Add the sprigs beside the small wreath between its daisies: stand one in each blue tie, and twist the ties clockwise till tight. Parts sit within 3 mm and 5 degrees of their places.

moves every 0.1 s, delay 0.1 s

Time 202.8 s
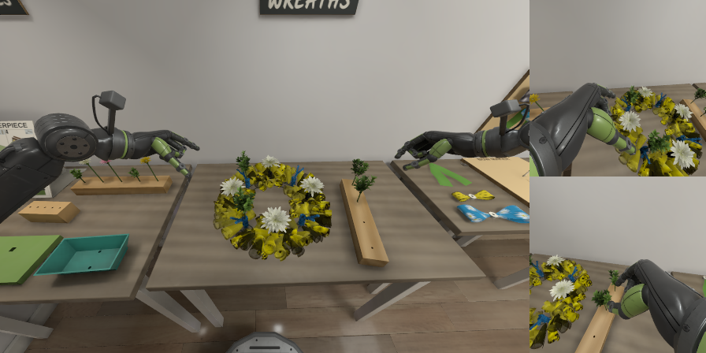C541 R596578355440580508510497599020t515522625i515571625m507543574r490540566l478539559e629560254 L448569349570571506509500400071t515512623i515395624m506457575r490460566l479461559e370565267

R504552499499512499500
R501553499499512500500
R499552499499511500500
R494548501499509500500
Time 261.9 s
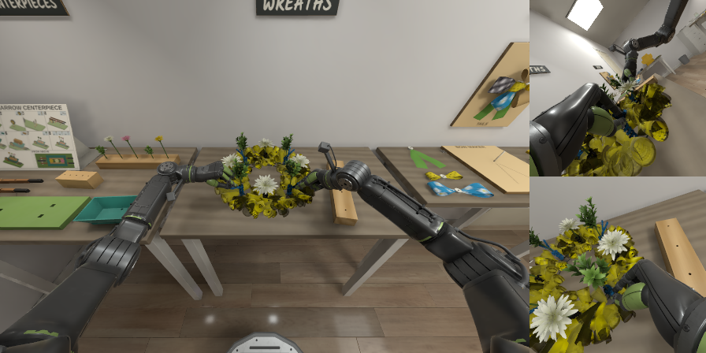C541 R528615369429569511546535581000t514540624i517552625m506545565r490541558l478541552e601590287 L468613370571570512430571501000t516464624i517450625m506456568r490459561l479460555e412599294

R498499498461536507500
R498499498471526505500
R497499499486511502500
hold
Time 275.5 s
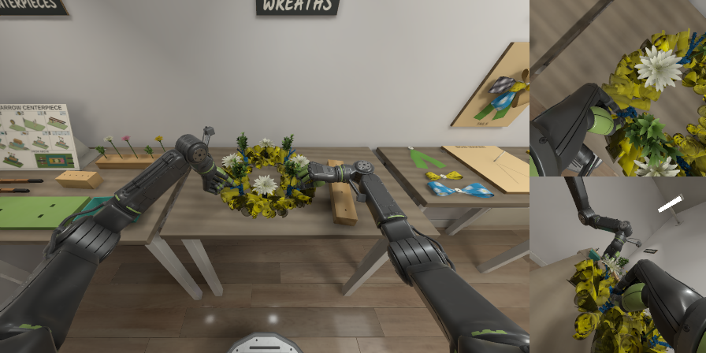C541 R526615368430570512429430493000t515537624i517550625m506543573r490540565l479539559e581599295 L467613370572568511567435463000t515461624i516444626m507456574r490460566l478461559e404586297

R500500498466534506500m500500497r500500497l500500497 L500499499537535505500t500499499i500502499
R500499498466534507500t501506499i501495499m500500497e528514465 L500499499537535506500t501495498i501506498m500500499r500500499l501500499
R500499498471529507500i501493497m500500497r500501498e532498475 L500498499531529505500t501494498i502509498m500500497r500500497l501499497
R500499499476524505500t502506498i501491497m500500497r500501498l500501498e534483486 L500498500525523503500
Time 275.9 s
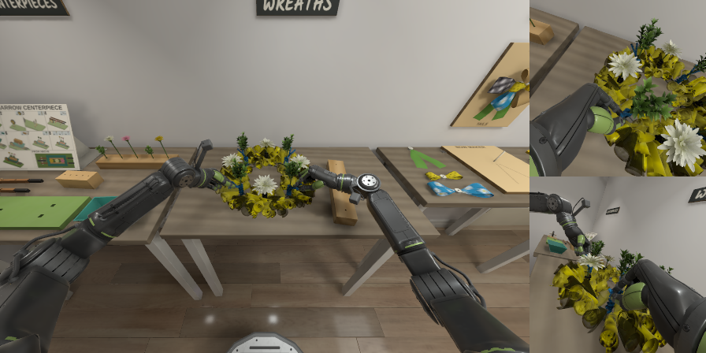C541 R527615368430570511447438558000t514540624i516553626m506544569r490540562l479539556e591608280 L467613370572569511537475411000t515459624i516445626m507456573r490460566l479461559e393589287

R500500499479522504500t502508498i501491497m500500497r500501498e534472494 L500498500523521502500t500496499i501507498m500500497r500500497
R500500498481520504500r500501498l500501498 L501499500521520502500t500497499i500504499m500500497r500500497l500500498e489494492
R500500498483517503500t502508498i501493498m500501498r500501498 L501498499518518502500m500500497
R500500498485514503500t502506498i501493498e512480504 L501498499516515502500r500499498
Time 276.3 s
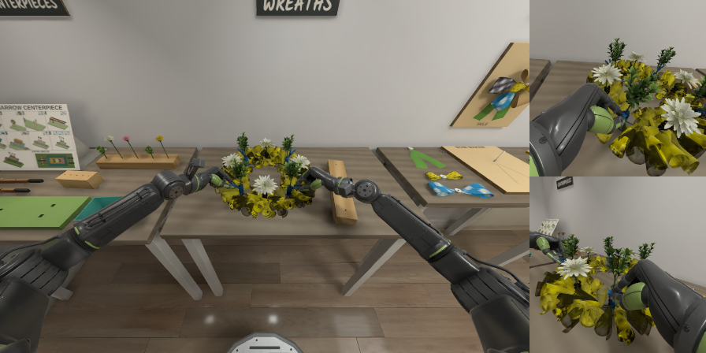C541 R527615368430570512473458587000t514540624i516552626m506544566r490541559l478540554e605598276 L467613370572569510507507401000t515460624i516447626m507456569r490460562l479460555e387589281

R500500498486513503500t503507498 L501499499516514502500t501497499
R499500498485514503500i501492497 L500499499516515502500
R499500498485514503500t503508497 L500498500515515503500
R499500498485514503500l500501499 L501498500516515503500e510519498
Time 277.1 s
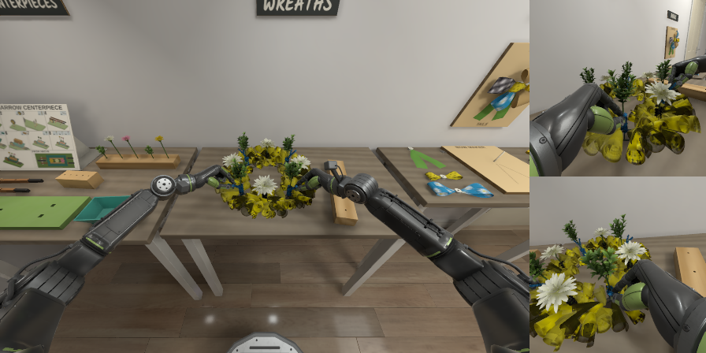C541 R527615368429570512517501599000t514539624i517551625m506545565r490543558l478542552e606595278 L467613370572569511464550421000t515461624i517448625m507456568r490459561l478460555e391597279

R500500498474525505500 L501498499528526504500t501494498i501503499m500500499e541521516
R499500499469529506500 L502499499533531505500t501492498i501504499r500499498l500499499
R499500499466533506500 L502499499536535506500t501492497i501505498m500500498l500499498
R499500498464535506500 L502498498534533505500t501493498m500499498r500499498
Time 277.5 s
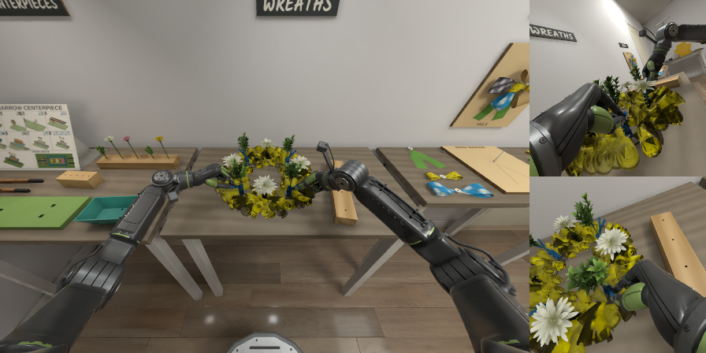C541 R527615368429569512551539577000t514539624i517551625m506545564r490543558l478542552e599596285 L467613370572568511437571469000t515460624i517449625m507456567r490458560l478460554e406605285

R498500498463535506500t505509497i501494498e467488532 L502498498520519503500
R498499498467531506500 L502498498i500503499m500500499r500500499
R497499498481517503500 Li500502500m500500499
L501498498500501501500
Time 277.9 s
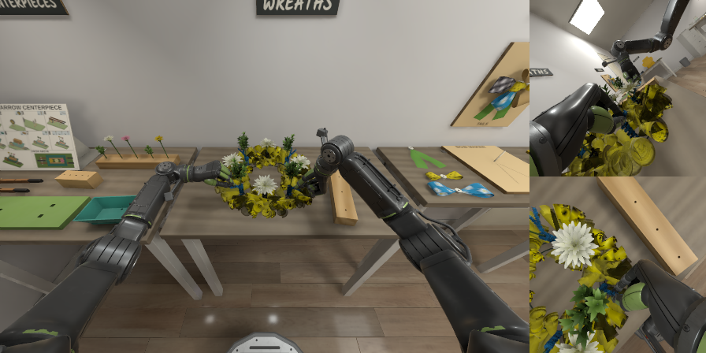C541 R528615367430570513571568519000t514540624i517551625m506545564r490543558l478542552e586592297 L467613370573568512432573503000t516460624i517450624m507456565r490458558l478459553e413598294

hold
Lt500492498
Rt503505499i501496499 Lt500495498
R498499498t501501500i500499500 Lt500499500i500501500
R499497497t500498500i500502500 L500496497t500502500i500498500
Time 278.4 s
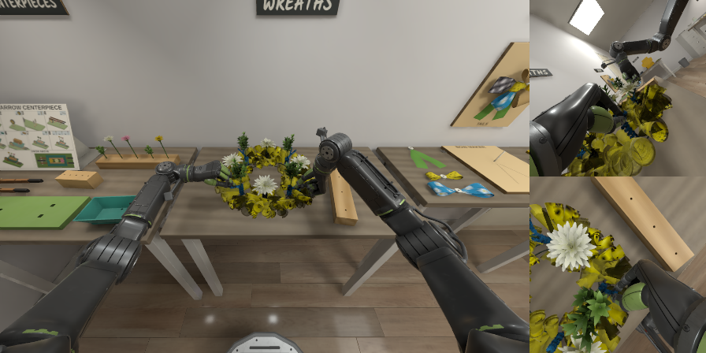C541 R528615367430570513571568517000t514540624i517551626m506545564r490543558l478542552e584591298 L467612370573568511432573503000t515460625i517450625m507455565r490458558l478459553e413598295

R502493494t500496500i499504500 L496492494t500503500i499496500
R507487492t500493500i499509500m500500501r500500501l500500501 L491488492t500505499i499492500m500500501r500500501l500500501
R513482493500500501500t500489500i497519500m500499505r500500503l500500502 L486484493t500510499i498483501m500501505r500500502l500500502
R516483495504496500500t501493500i498516500m500499507r500498506l501498505 L485484495495495500500t500508500i498485501m500500506l500500503
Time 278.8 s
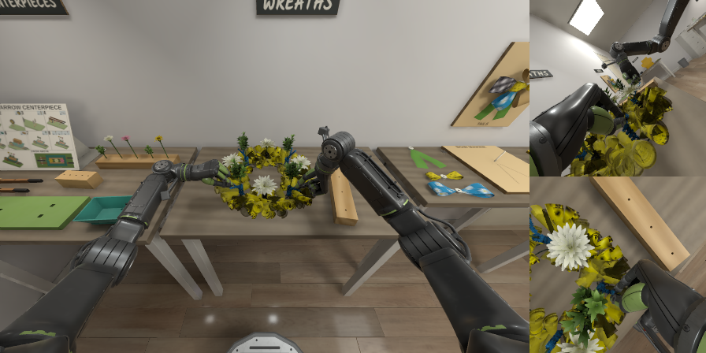C541 R529612365430570512571568517000t514536624i516553626m506545564r490543558l478542552e586590297 L465610368572568511431573503000t515463625i517449626m507455565r490458558l478459553e410599293

R510490498518482497500i499507499m500498505l501499503 L491490498480481498500i499492500m500500503r500503504l500500503
R503497499530470494500i500499499m500499504r500500502l500499502 L497498499468470495500m500500502r500502504l501502503
R500499498532468494500m500500502r500500502l500500502 L499499499466467494500i500500499m499500502l501502503e472511465
R500498499531470495500m500500502r500500502 L500498499467468495500r500500502l501501503e466495472
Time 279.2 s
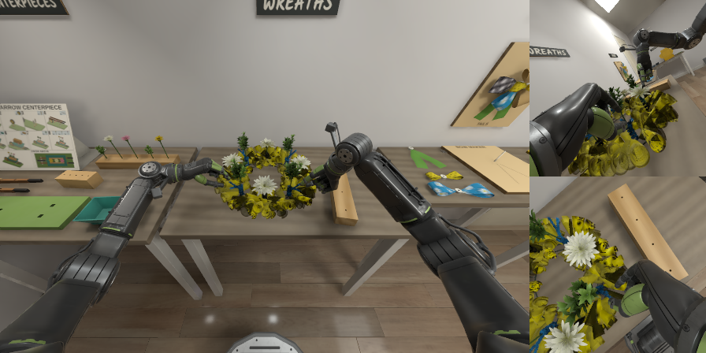C541 R533608364430570512565557549010t515529624i515566625m506543571r490541563l478540556e595591291 L461606367572569511437571467010t515471624i515436626m507456570r490460562l478460556e402603284

R501498500527474496500i500499500m500501502r500499503 L500500499471472496500m500500502r500500502
R501499500522478496500l501500501 L500501499476477496500m500500502
R500499500520480497500 L500499500479479496500r500499502
R500499500520481497500e513499484 L500498500479480497500
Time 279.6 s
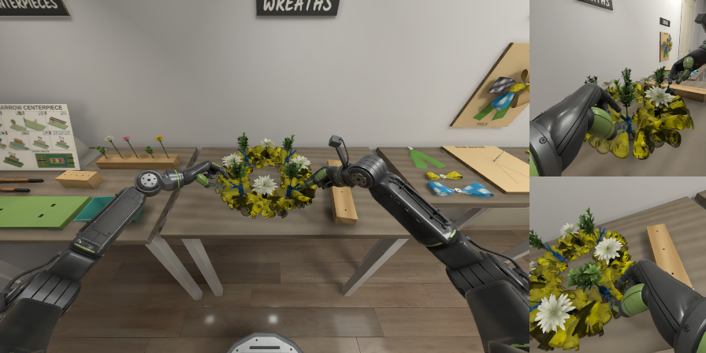C541 R533608365430570512539525588010t515529624i515565625m507543574r490540566l478540558e604594281 L461606368572569510466548419011t515472625i515436625m506456573r490460565l479461559e389599275

R500499499520482497500l500499501 L500499499479480497500m500501501e486477502
R500499499519482497500 L500499498480480496500
R500499499518481497500e511491493 L500499498480480496500
R500499499519481497500 L499499499479480497500
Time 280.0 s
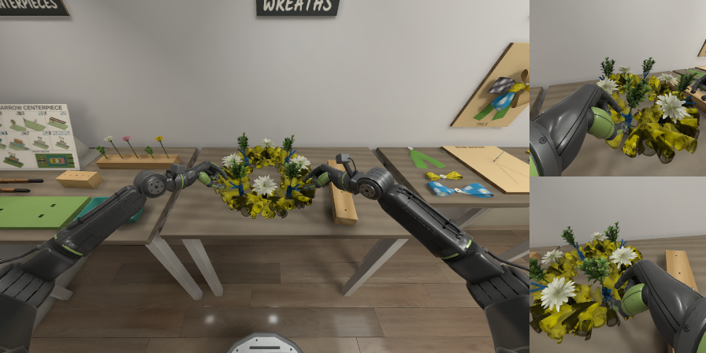C541 R533608365430570512512496599010t515529624i515565625m507543574r490540566l478539559e609593275 L461606367572568511494521402010t515472625i515435625m506457574r490460566l479461559e383590275

R501498500519482497500 L499498501480480497500
R501499500519482497500 L500498500480480497500
R500499500519482496500 L500499499479480497500
R499498499520480496500e483525501 L500499498478479497500
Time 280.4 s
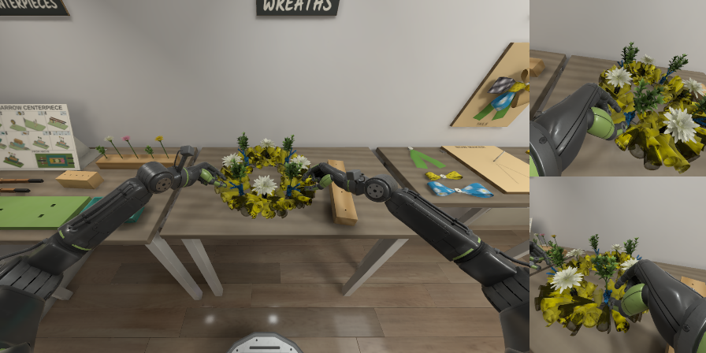C541 R533608365429570511484468593010t515529624i515565625m507543574r490540566l478539560e612590273 L461606367572568511524490404010t515472625i515435625m506457574r490460566l479461559e386590279

R499498499522478496500e470538503 L500499499477478496500
R499499498524477496500e463537507 L500499499476477496500
R499499499527475495500e462525516 L500499498472474496500
R499499499531469494500 L500499498466469495500
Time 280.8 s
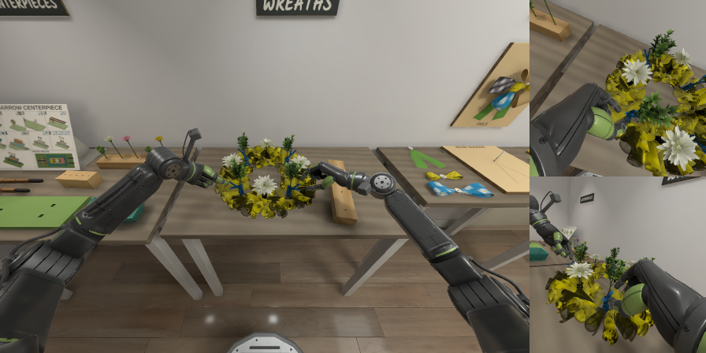C541 R533608365429570512455443569010t515529624i515565625m507543574r490540566l478539560e601603275 L461606367572568511552458426010t515472625i515435625m506457574r490460566l479461559e392589287

R499499499535465493500 L500499498470472496500
R500498499537465493500 L501499498484485498500
R499498498530471494500 L500499498
R499498497515484497500
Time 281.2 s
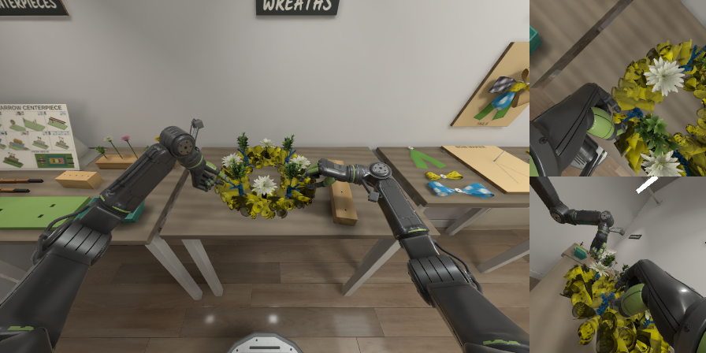C541 R532608365429570512431428506010t515529624i515565625m507543574r490540566l478539560e588602288 L461606367572568511568433470010t515472625i515435625m506457574r490460566l479461559e401585296

hold
R500500498500500499500
hold
hold
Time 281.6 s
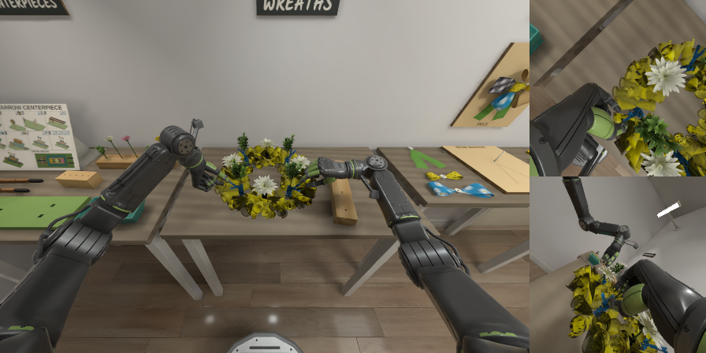C541 R532608365429570512429430486010t515529624i515565625m507543574r490540566l478539560e586598293 L461606367572568511568433470010t515472625i515435625m506457574r490460566l479461559e401585296

R500499499
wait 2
R501498498
hold
R500499499
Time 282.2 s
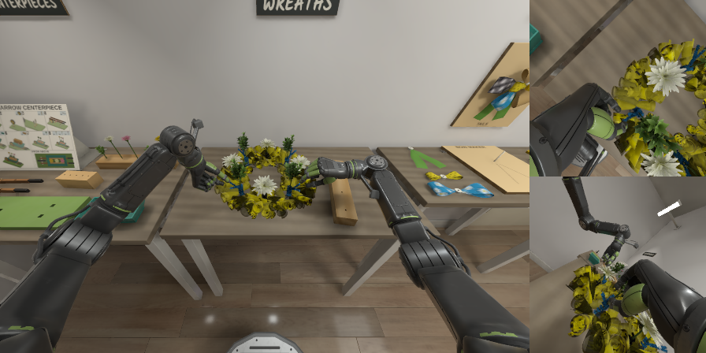C541 R533608365429570512429431487010t515529624i515565625m507543574r490540566l478539560e586598293 L461606367572568511568433470010t515472625i515435625m506457574r490460566l479461559e401585296

hold
hold
R491507498501501500500t500504500i500497500 L507507502500501500500t499495500i500504500
R484514498 L513514504500502500500
R485515501500501500500t500504500i500496500 L513514504t500495500i501504500
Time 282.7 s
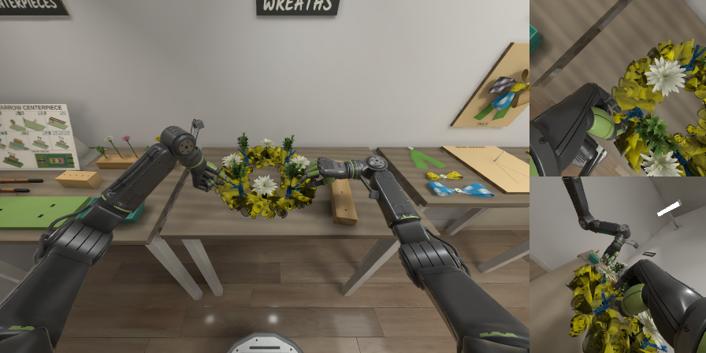C541 R531609365430570512429431487009t515530624i515564625m507543574r490540566l478539560e585599292 L462607367572568511568433470009t515471625i515436625m506457574r490460566l479461559e402586296

R491510504t500504500i501496500 L509510505t500495500i500505500
R495506503 L505506504t500495500i500504500
R498502502t499503500i500496500 L503503501t500495500i500504500
Rt500504500i500496500 Lt500495500i500505500
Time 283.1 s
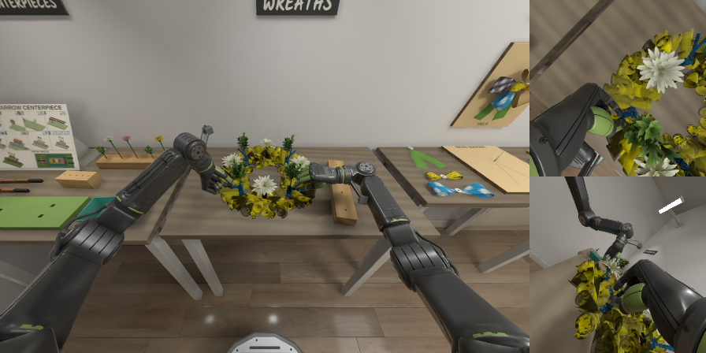C541 R527614366430570513429431488002t515535624i516560625m507543574r490540566l478539560e582601293 L466613369572568509567433469000t515464625i516442625m506457574r490460566l479461559e406588297

R499499499498502500500i500496500 L500499499503503501500t500495500
R499499499488512502500t500504500i500496500 L499499500516515502500t500495500i500504500e485502490
R500499500477523505500t500499500i501496500 L500499500529528503500t501496498i501504498m500500499r500500499
R500499499472528506500i501496500 L500499499535533504500m500500497r500500497l500500498
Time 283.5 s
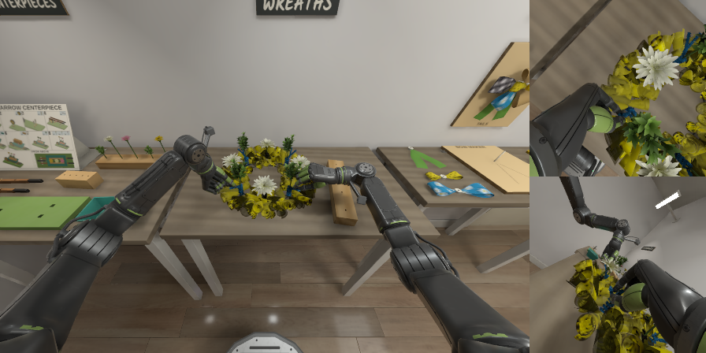C541 R526615366430570513429429499000t515538624i516555625m507543574r490540566l478539560e583603290 L466613370572569509565438456000t515460625i516445626m506457574r490460566l479461559e403588295

R500499499471529506500t500502499i500498499e521513469 L500499499536534505500
R500499499471529506500t501508498i501495498m500500498r500500498l501500498 L500498500537535505500t500495499i501505499m500500497r500500497l500500497
R500500499472528506500t501509498i501495498m500500497r500500497 L500498500536534504500t500495499i501506499m500500497r500500497
R501500499477524505500t501507498m500500497l501501497 L500498500530528503500t500494498m500500497l501499498e484496485
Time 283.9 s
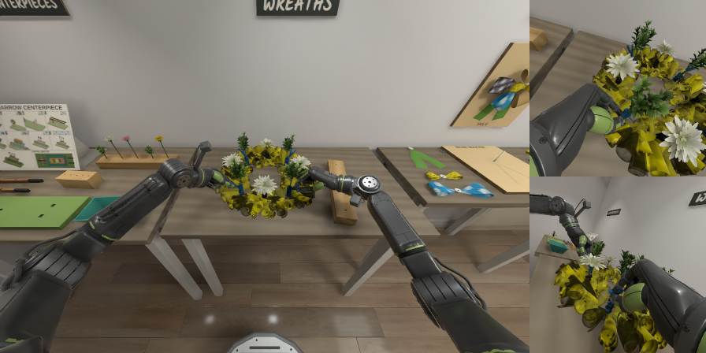C541 R527615367430570513447437557000t515538624i517553625m507544574r490540566l478539559e592609278 L467613370572569509530480407000t515459624i516445625m506457571r490460563l479461557e392592284

R500499499482518504500i501494498m500500497r500500497 L500499500523521502500t500493498i501507498m500500497r500500497l501499498
R500499499484516504500m500500497r500500497l501500498e507498495 L500499500520519502500t500493498m500500497l500499498
R500499499487513503500t501502500i500497499m500500497l500500498e500504496 L500499500520519502500t500496499i500504499m500499498r499499498
R500499499493507502500m500500497r500501498 L500498500519518502500
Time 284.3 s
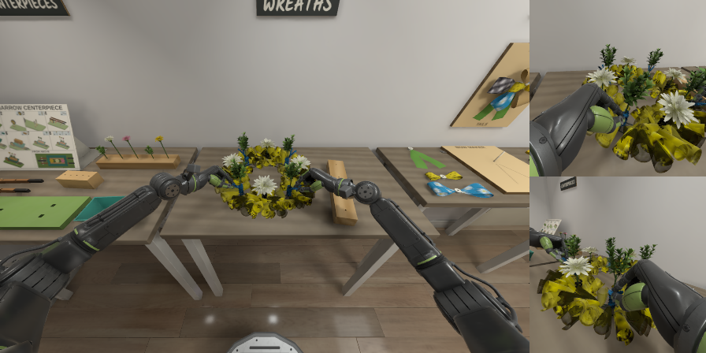C541 R527615367430570513472456586000t514541623i517553625m507544570r490540562l479540556e599607273 L467613370572569509494518402000t515458624i517447625m506457567r491460560l479460555e387591279

Rm500500499l500501499 L501498500518517502500m500500501r500499500e512519498
Rt502503499 L502499499518517502500e521529498
L502499499520519502500e530533500
L502498499525523503500e541533507
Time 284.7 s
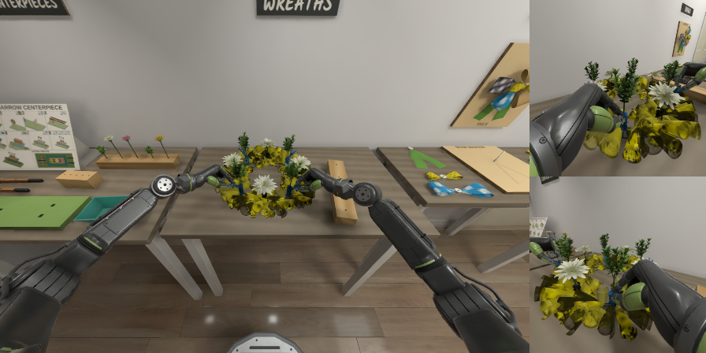C541 R527615367430570513478461590000t513540624i517553625m507544567r490541560l479540554e599607273 L467613371572569509469543415000t515458624i516448626m506456567r490459560l478459554e391597279

L502498498529527504500t500495498e545523517
L502499498533532504500t500493498i501504498
L502499498535534504500i501505498m500499499
L502498498525523503500t500493498i501507498r499499499l500500499
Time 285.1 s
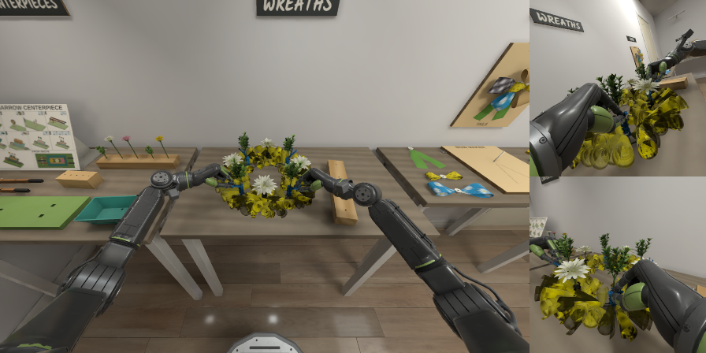C541 R527615367430570513478461590000t513541624i517553625m507544568r490541560l479541554e598607273 L466613371572568510441569458000t516458624i516448625m506456567r490459560l478459554e408606285

L502498498510510502500m500499498r499499498
Lt498492497m500500498
Lt499492497l500499499
Ri500496499 Lr500500499
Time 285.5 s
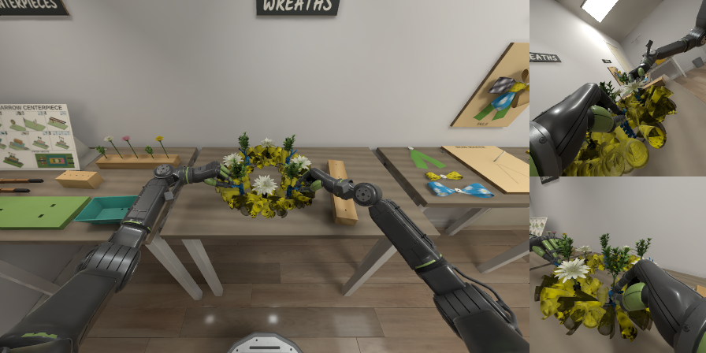C541 R527615367430570513478461590000t513541624i517553625m507544568r490541560l479541554e599607272 L467613371573568510433573487000t517459625i516447626m506455566r490458558l478459553e412602292

R500499498t502501500i500499500m500500502r500500501l501499501 L501498498t499495498i501504498m500500501r500500501l501500500
R500498497t502495500i499505500m500500504r500500502l500500502 L500497497t498504499i499496499m500501505r500501504l501501503
R503495495t502489501i499510500m500500506l500500502 L497494495t498510500i499489500m500500506l501502506
R506490493t502489501i499511500r500500502l500500502 L493489493t498512500i499488500m500500504r500502506l500501504
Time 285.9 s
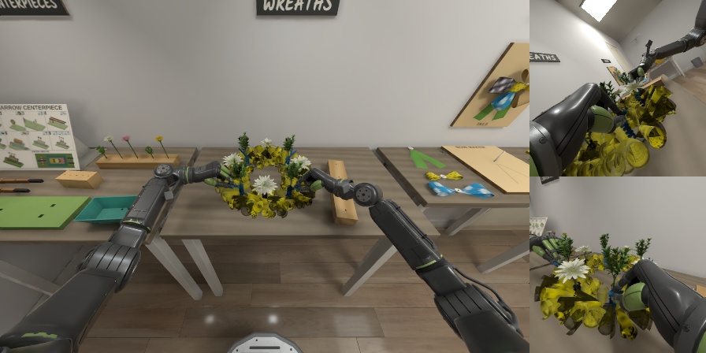C541 R527615366430570513478461590000t513540624i516554626m507544569r490541561l479540555e599607272 L467613370572568509433573487000t517460624i516447625m506456566r490458559l478459553e412602292

R512484493i499510500r500500502l500500502 L487485493t498511500m500500502l500500503
R516480494i499504500r500500502 L482482495t499505500m500500502l500500502
R515476495r500500502l500500502 L482476495498498500500t500501500m500500502r500500502
R513473495499501500500i500499500 L485471494495496500500m500500502
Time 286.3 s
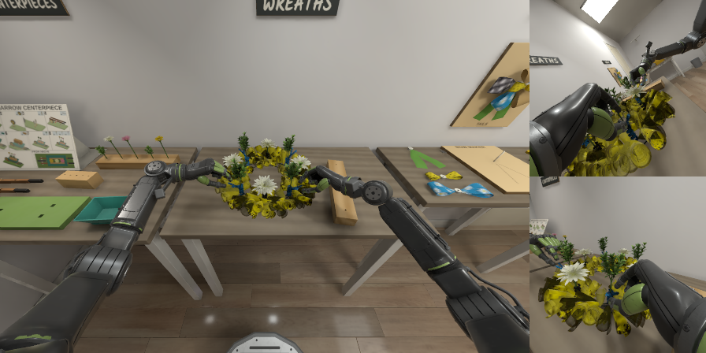C541 R532609364430570513478461590010t515529625i515565625m507544574r490541564l478540558e603605270 L462607368572568510433573487011t515472624i516436625m506456571r490460565l478460558e408601290

R511467494494504501500r500499501 L488471493487489499500m500500502
R511462492488507502500r500499501l501499501 L490474492478480498500t500499500
R512460491484509502500 L490476490473476497500
R513463489482511501500 L490476489472476497500e466489475
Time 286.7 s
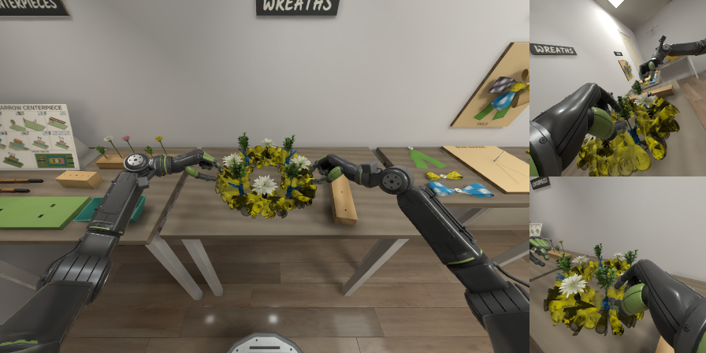C541 R537596362429570511484470594010t515529625i515565625m507544574r490540565l478540559e608598271 L456595365571570508438568461011t515472624i515435625m507456574r490460566l478461559e399600284

R513471489482511501500 L491480489472476498500
R512480490482510501500 L492484489472475498500
R507489493488507501500 L492487490472475498500
L492488491473475498500
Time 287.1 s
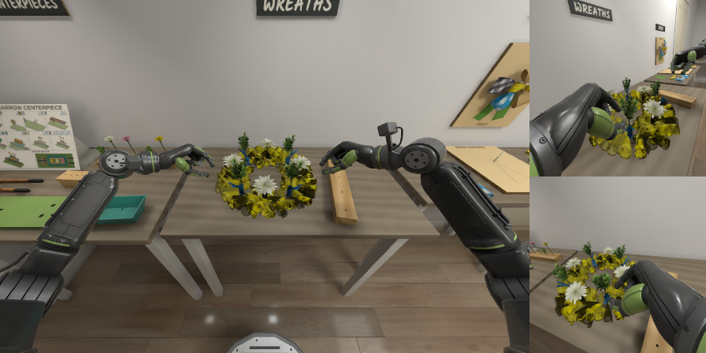C541 R543583358430571503501496600010t515529625i515565625m507544574r490540566l479539560e613588275 L452587361571570505463544418010t515471624i515435625m507456574r490460566l478461559e384593274

R500499499 L492490491473475498500
L492492490473476499500
L495494493481483499500
hold
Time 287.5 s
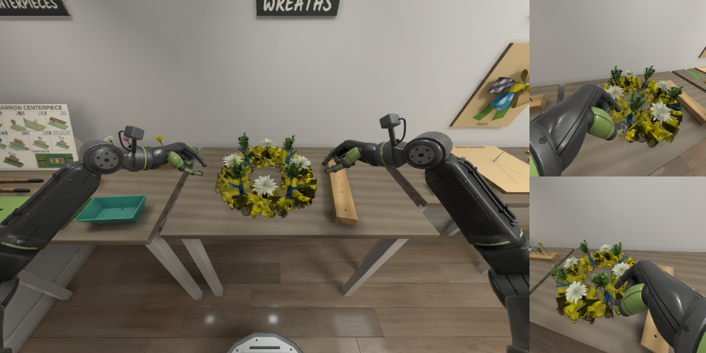C541 R544582357429571502503500600010t515529625i515565625m507544574r490540566l479539560e613587275 L448583357571571503498507400010t515471624i515435625m507456574r490460566l478461559e377582271

hold
L500499499
L500499499500500500500
hold
hold
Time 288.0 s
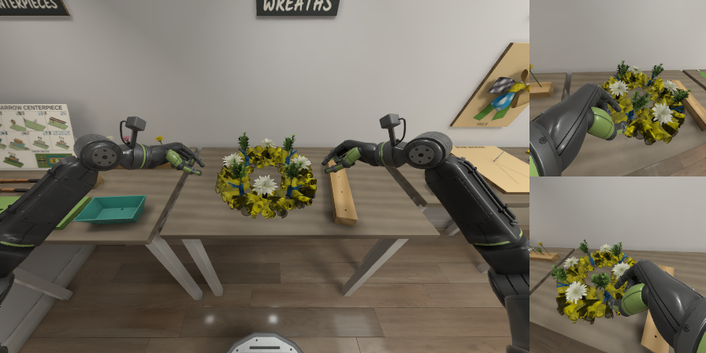C541 R543582357429571502503500600010t515529625i515565625m507544574r490540566l479539560e613587275 L448582357571570503504500400010t515471624i515435625m507456574r490460566l478461559e377581271

B503500500
B510500499
L500499500 B519501498
B528501498
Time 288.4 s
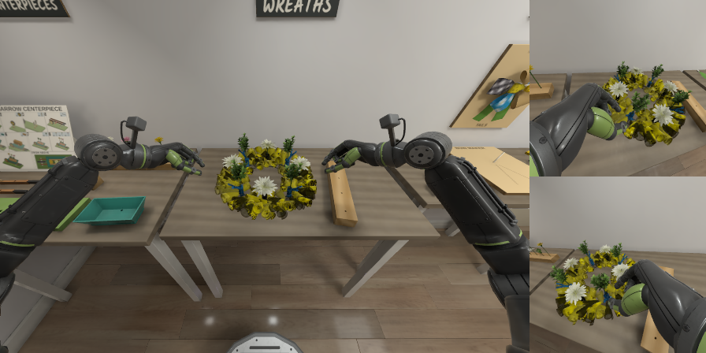C541 R543582358429571503503499600010t515529625i515565625m507544574r490540566l479539560e613587276 L448582357571570503504500400010t515471624i515435625m507456574r490460566l478461559e377581272

R500501503499500500500 B535501497
B542501497
B547501496
B551501496
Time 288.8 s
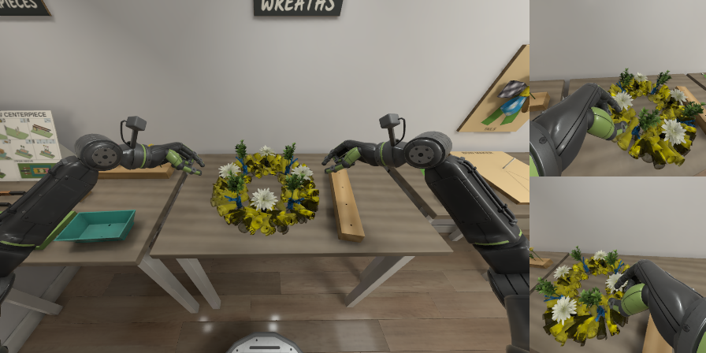C541 R544582357429571502503500600010t515529625i515565625m507544574r490540566l479539560e613587274 L448582357571570503504500400010t515471624i515435625m507456574r490460566l478461559e377581270

B554501495
B556501495
B557501495
B556501496
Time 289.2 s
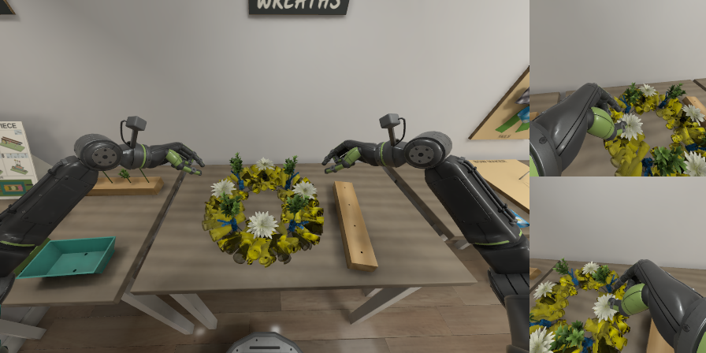C541 R544582357429571502503500600010t515529625i515565625m507544574r490540566l479539560e613587273 L448582357571570503504500400010t515471624i515435625m507456574r490460566l478461559e377581268

B554501496
B551501496
B546501496
B541501497
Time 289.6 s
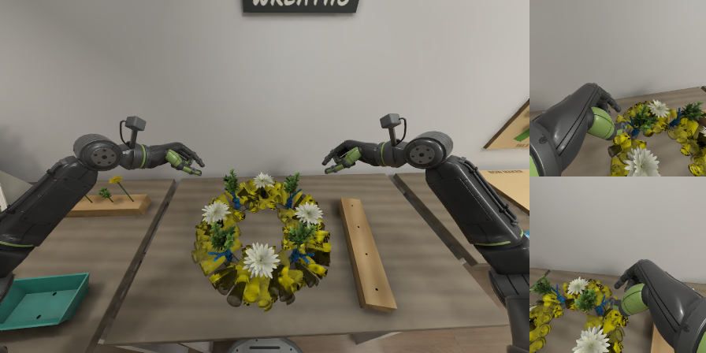C541 R544582357429571502503501600010t515529625i515565625m507544574r490540566l479539560e613587272 L448582356571570502504500400010t515471624i515435625m507456574r490460566l478461559e377581268

B534501497
B527501498
B518501498
B510500499
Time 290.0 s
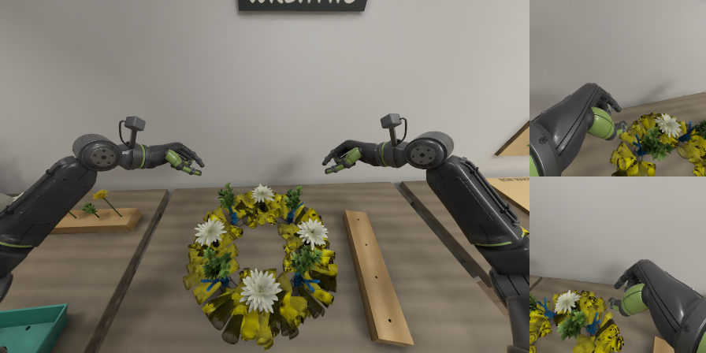C541 R544582356429571502503501600010t515529625i515565625m507544574r490540566l479539560e613587273 L448582356571570502504500400010t515471624i515435625m507456574r490460566l478461559e376581269

hold
hold
hold
hold
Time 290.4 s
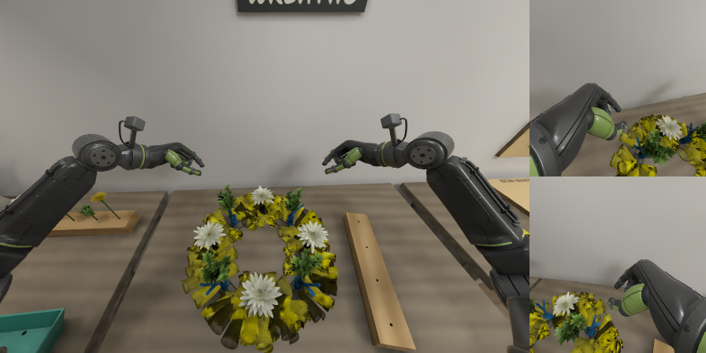C541 R544582356429571502503500600010t515529625i515565625m507544574r490540566l479539560e613587275 L448582356571570503504500400010t515471624i515435625m507456574r490460566l478461559e376581271

hold
R497507498509489501500 L504510497489493501500
R494513493518478503500 L509520492478486502500
R493516492522475504500 L512523490474484502500
